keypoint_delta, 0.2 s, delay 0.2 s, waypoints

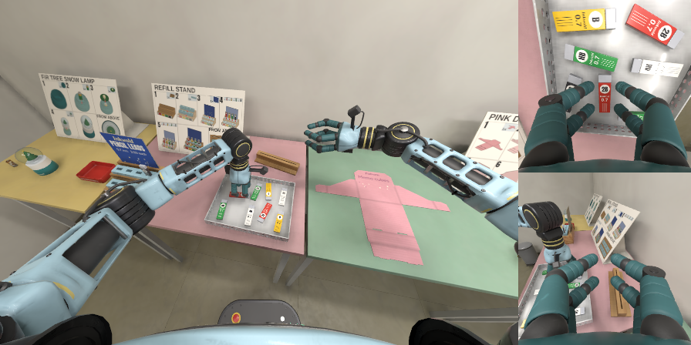R 162 335 442, -86 26 44, 44 -5 90, 16, tips 19 -16 131, 19 16 131, -19 16 132, -19 -16 131. L -63 533 374, 0 100 0, -9 0 -100, 28, tips 19 22 131, 19 -22 131, -19 -22 131, -19 22 132. Base. Head 1 49. Camera 583, 0 76 65, 100 0 0

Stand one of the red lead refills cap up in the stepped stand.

R500500500497500496501500505t500499500i500501500m500500500r500500500 L500532500500500496500500504t500500500i500499500m500500500r500500500 B500500500
